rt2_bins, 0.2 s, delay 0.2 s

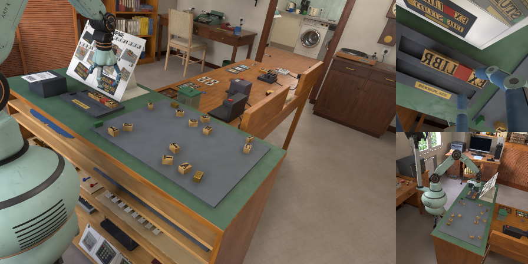R 146 -509 955, 1 -2 -100, -100 7 -1, 101, tips 0 -111 126, 28 16 147, -28 16 146. Base. Camera -731 181 1412, 42 -75 -51, -81 -56 14

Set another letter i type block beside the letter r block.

0 89 112 132 126 128 121 73 128 128 128 128 128 128 128 128 128 128 128 128
